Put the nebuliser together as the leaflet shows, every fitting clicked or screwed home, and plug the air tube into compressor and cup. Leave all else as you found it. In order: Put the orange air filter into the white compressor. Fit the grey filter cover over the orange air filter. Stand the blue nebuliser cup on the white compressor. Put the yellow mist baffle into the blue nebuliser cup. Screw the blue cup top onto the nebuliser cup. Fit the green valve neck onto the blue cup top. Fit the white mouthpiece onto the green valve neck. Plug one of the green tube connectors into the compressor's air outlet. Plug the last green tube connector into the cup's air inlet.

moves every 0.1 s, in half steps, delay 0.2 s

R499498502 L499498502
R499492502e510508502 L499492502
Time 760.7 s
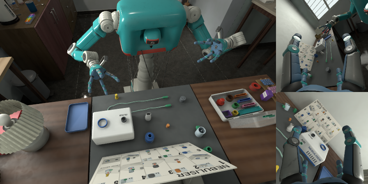C553 R460630358547511412412501453126t500427623i572500623m500572623r428500623e392652457 L591612404407509465464490593126t500573623i573500623m500427623r427500623e642661471

R500476500e526514501 L499478502e508476506
R500460500e537508501 L499462502e512456508
R499448502e538498499 L501450503e512446508
R499442502e536490494 L501442503e512444503
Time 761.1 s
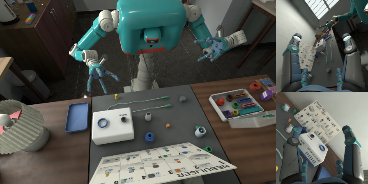C553 R460626358547511412412501453126t500427623i572500623m500572623r428500623e397654456 L591608404407509465464490593126t500573623i573500623m500427623r427500623e643656472

R500448500e528484495 L500448500e507448503
R500454500e526480501 L500454500e505452504
R500458500e528480501 L499458502e503454508
R499462502e529482504 L499464502e502456510
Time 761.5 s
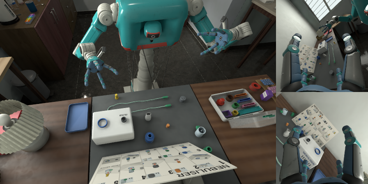C553 R460616358547511412412501453126t500427623i572500623m500572623r428500623e402651455 L591598404407509465464490593126t500573623i573500623m500427623r427500623e645647473

R500474500500502500500e529488509 L500476500e501466512
R498490499e524500506 Le500484509
Re512506503
hold
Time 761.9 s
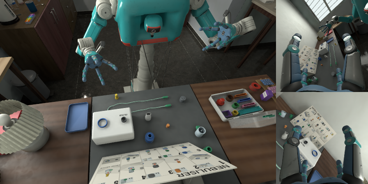C553 R460610358546511412412501453126t500427623i572500623m500572623r428500623e409648457 L591592404407509465464490593126t500573623i573500623m500427623r427500623e645637475

hold
hold
R506500507502496510500t500507500i494500500m500494500r506500500 L501506498505492494500t500493500i493500500m500507500r507500500
R511504509504490519500t500512500i488500500m500488500r512500500 L502516495512484488500t500488500i488500500m500512500r512500500
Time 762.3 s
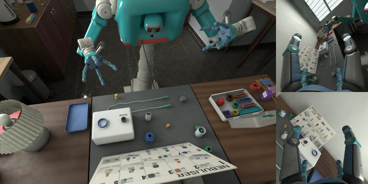C553 R460610358546511412411501453126t500427623i572500623m500572623r428500623e409648457 L591592404407509465464490593126t500573623i573500623m500427623r427500623e645638475

R514506513506486525500t500511500i489500500r511500500 L501526492516480483500t500489500i488500500m500512500r512500500
R516508514508486530500t500509499i490500499m500490499r510500499 L501530492517478481500t500491500i489500500m500511500r511500500
R518508513510486533500t500506500i490500500m500490500r510500500 L502530490520474480500t500494500i489500500m500511500r511500500
R520508513510484533500t500505500i489500500m500489500r511500500 L502530490520474480500t500495500i489500500m500511500r511500500
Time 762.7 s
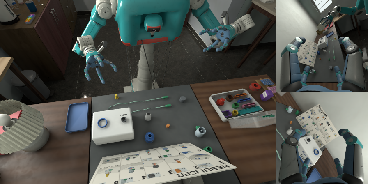C553 R463612361551523417417488446107t500440623i560500624m500560623r440500624e402642453 L592598402414523454450485585106t500560623i560500623m500440623r440500623e650634478

R519508515510484531500t500505500i488500500m500488500r512500500 L500530489521474478500t500495500i489500500m500511500r511500500
R518510514510484531500t500506500i489500500m500489500r511500500 L500530489521474478500t500494500i489500500m500511500r511500500
R518508514510484533500t500507500i489500500m500489500r511500500 L500530489518474480500t500492500i489500500m500511500r511500500
R518508514510484533500t500508500i488500500m500488500r512500500 L500530489518476480500t500492500i488500500m500512500r512500500
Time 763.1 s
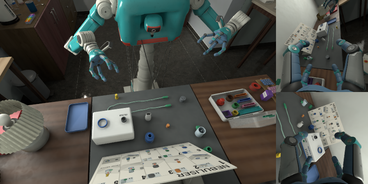C553 R467615364552541425428473436087t500447623i547500623m500547623r453500623e395632446 L592605399429543444432481571087t500553624i547500623m500453623r453500623e655628480

R519508515508484532500t500509500i488500500m500488500r512500500 L500530489520476480500t500491500i488500500m500512500r512500500
R518510513508486532500t500509500i495500500m500495500r505500500 L500530489520474480500t500492500i495500500m500505500r505500500
R518510513510486533500t500511500i494500500m500495500r506500500 L500530489521474478500t500489500i495500500m500505500r505500500
R519508515510484533500t500511500m500497500 L501530487521474478500i498500499m500502499r502500499
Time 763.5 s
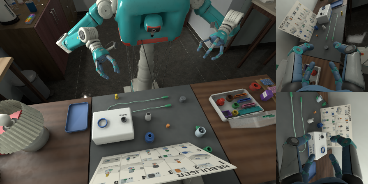C553 R471618367548557434444461426065t500457623i535500624m500535623r465500624e392622437 L593613397448561440418483555064t500543624i535500624m500465624r465500624e657622475

R519508515510484533500t500508498i485500496m500485496r515500496 L499530487520474480500t500492498i484500496m500516496r516500496
R518508513510484531500t500503500i499500500m500498500r501500500 L499530488520476480500t500497500i498500500m500502500r502500500
R518510513510486531500t500507498i491500497m500491497r509500497 L499530488520476480500t500491498i489500497m500511497r511500497
R518510513510486533500t500501500i505500501m500505501r495500501 L499532488521474478500t500498500i506500501m500494501r494500501
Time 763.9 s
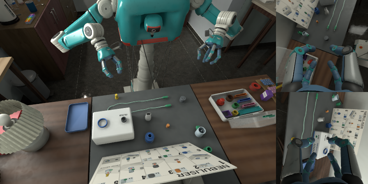C553 R475620370540572443464455418046t500467622i526500622m500527622r474500622e394613426 L593621394469576443407489536046t500534623i526500622m500474622r474500622e656617465

R519508515508484532500t500500501 L499532488521474478500t500499500i505500501m500495501r495500501
R519508515508484532500t500498501 L499530488518476480500
R519510515510484531500m500503501 L499526488516480483500e478484457
R520510513510486531500 L500522491513482486500e487474466
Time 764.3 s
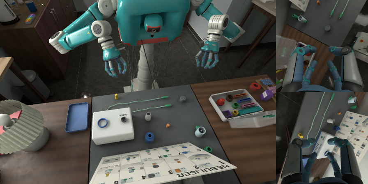C553 R478623373529582450482454413048t500469623i529500622m500530622r471500622e398609418 L594628392489586451402498519047t500531623i530500623m500470623r470500623e652615457

R518506513507488527500 L502512496509490491500e494480480
R515504511505488522500e529476465 Le498492495
R508502508503494512500e513480482 L498498504500500500500
R500498504502498505500 L499496502
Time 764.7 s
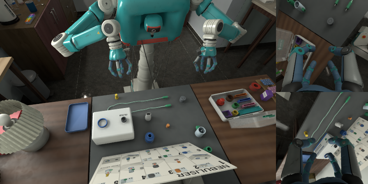C553 R482625376514590458502458409050t500468623i531500623m500532623r469500623e408604406 L595632390502591458401506509049t500531623i532500623m500468623r468500623e649611449

R499498502
hold
hold
hold
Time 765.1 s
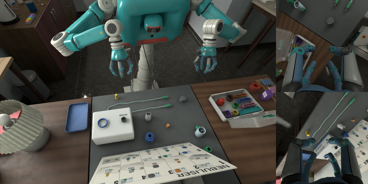C553 R482626376512591459504459409050t500468623i531500623m500532623r469500623e409603405 L594632390501590457401506509049t500531623i532500623m500468623r468500623e649611449

R498496504 L499496502
hold
R499496502 L498496504
hold
L499496502
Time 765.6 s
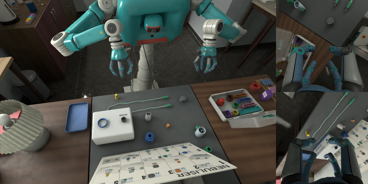C553 R482625376512591459504459409050t500468623i531500623m500532623r469500623e408603405 L594632390501590457401506509049t500531623i532500623m500468623r468500623e649611449

hold
B500500498
B500500491
B500500479
R498496504 B500500467
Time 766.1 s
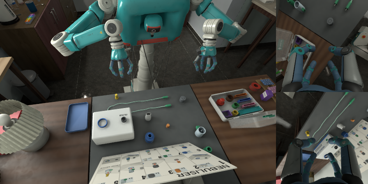C553 R482625376512591459503459409050t500468623i531500623m500532623r469500623e408603406 L594632390501590457401506510049t500531623i532500623m500468623r468500623e649611448

L497496501 B500499458
L498498499 B500497449
R498500499 B500496441
B500495433
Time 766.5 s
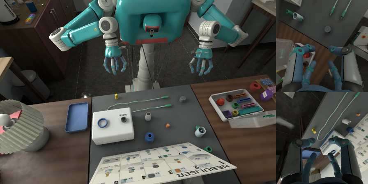C553 R470625382507591458493459409050t500468623i531500623m500532623r469500623e400602419 L583631382496590457402506521049t500531623i532500623m500468623r468500623e644611434

B500492428
L498498499 B500490425
B500488423
R499498502 B501486421
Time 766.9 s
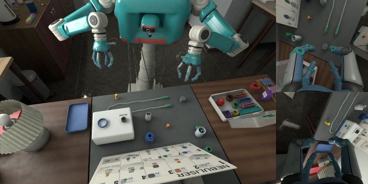C553 R453625393499591458477458412050t500468623i531500623m500532623r469500623e392603439 L564631373489590459408506538049t500531623i532500623m500468623r468500623e636611416

B502483421
R497498501500502500500 B502481423
R500498500 B503478428
B503476432
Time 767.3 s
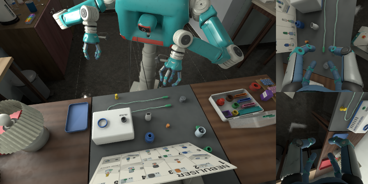C553 R435625412489591459457459420050t500468623i531500623m500532623r469500623e386602470 L538632366479590463419506559049t500531623i532500623m500468623r468500623e618611391

L497498501 B504474443
B504472451
B504470458
R499498497 L500498500 B503468472
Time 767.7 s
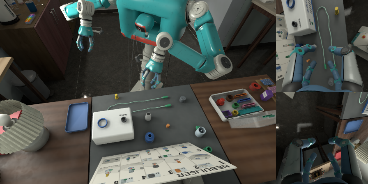C553 R421625433480591463439458433050t500468623i531500623m500532623r469500623e388603505 L511632364471590468435506576049t500531623i532500623m500468623r468500623e591611368

B502467479
L505496502 B501466485
hold
R501496503500498500500 B508465495
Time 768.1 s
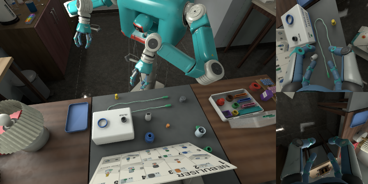C553 R417625438477591464435459437050t500468623i531500623m500532623r469500623e390603512 L503632364469590470440506580049t500531623i532500623m500468623r468500623e583611363

B521465495
R495502498 B535466511
B546468519
R502498495500500500500 L502500495 B555469521
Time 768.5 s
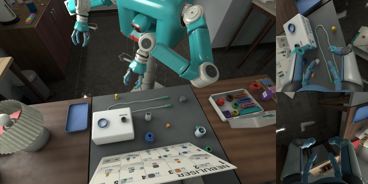C553 R410625437476590465432458439050t500468623i531500623m500532623r469500623e386602512 L492631360468590472444506583049t500531623i532500623m500468623r468500623e572611354

B559470521
B561471522
B559472522
B553472522
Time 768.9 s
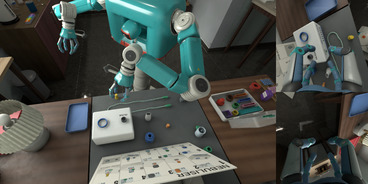C553 R395625418476591465432459439050t500468623i531500623m500532623r469500623e371603493 L477632340468590472444506583049t500531623i532500623m500468623r468500623e557611334

B544473522
B533473523
B518473523
hold
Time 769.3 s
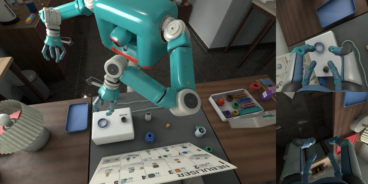C553 R383625403476591465432459440050t500468623i531500623m500532623r469500623e359603479 L465632325468591472444506583049t500531623i532500623m500468623r468500623e545611320

hold
hold
hold
hold
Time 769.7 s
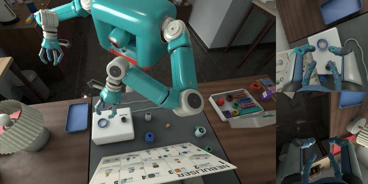C553 R384625398477590464434458437050t500468623i531500623m500532623r469500623e357603473 L469631324469590471441506581049t500531623i532500623m500468623r468500623e549611321

hold
hold
hold
B500500500
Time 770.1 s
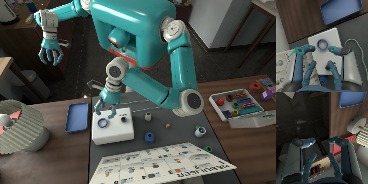C553 R384625398477591464434459437050t500468623i531500623m500532623r469500623e357603473 L469632324469590471441506581049t500531623i532500623m500468623r468500623e549611321

B500500504
B500500513
B500500528
B500501542
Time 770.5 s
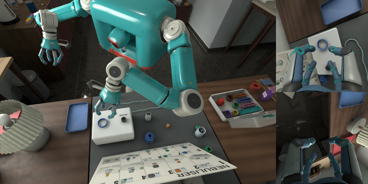C553 R384625397478591464435459437050t500468623i531500623m500532623r469500623e357603472 L469632323469590471441506580049t500531623i532500623m500468623r468500623e549611321

R503498499 L504498500 B500502552
B500504562
R501498498 B501505571
B501507574
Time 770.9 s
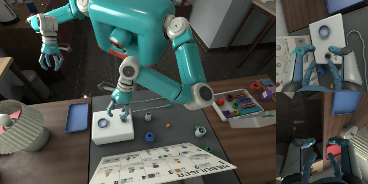C553 R390625385482590461443459429050t500468623i531500623m500532623r469500623e354603458 L484632322473590467431506572049t500531623i532500623m500468623r468500623e561611329

R501498498 B501509575
L500498500 B501512573
B501514568
B500516557
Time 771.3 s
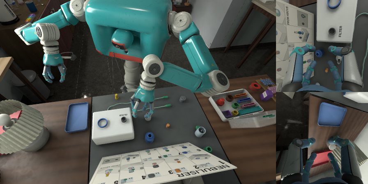C553 R406625361493591458463459417050t500468623i531500623m500532623r469500623e353603419 L512631324482590461415506553049t500531623i532500623m500468623r468500623e588611352

B499519544
B498521535
R499496502 B498522525
B497523514
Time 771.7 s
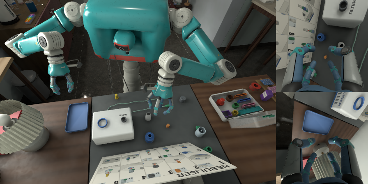C553 R417625348499591458475459413050t500468623i531500623m500532623r469500623e355603401 L527631327488590459409506540049t500531623i532500623m500468623r468500623e597611364

hold
R499496506 L498496504
hold
hold
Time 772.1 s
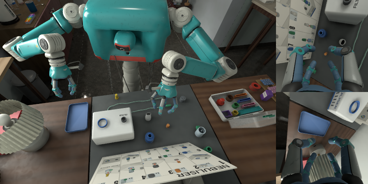C553 R419625346500590457478458412050t500468623i531500623m500532623r469500623e357603394 L530632327489590459407506537049t500531623i532500623m500468623r468500623e600611368

hold
hold
L508506506e513490506 B500500500
L517516510500498500500e527484512
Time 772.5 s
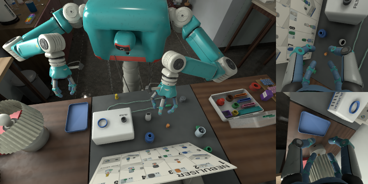C553 R419625346500591457478459412050t500468623i531500623m500532623r469500623e357603395 L530632327489590459407506537049t500531623i532500623m500468623r468500623e600611368

L529532513501496498500e536494523
R503496503 L541542527499496497500
R504494506 L549546533499496497500
L544546524500496496500
